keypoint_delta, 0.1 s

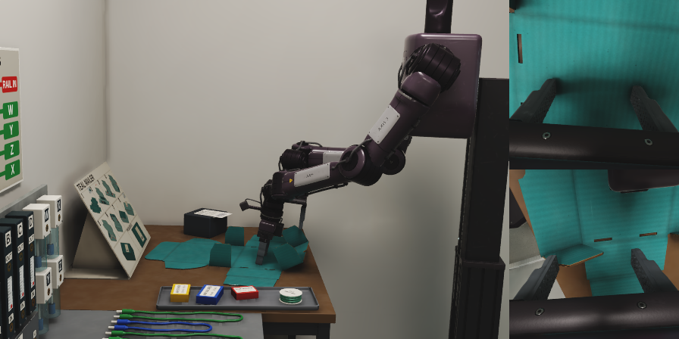R 116 496 1983, -8 100 1, -98 -8 17, 84. L 38 573 1866, -18 98 3, 16 0 99, 87. Base. Camera 589, 0 16 99, 100 -3 0

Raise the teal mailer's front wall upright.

R472505506497500499506502498 L501515498504499500502500500 B500500500
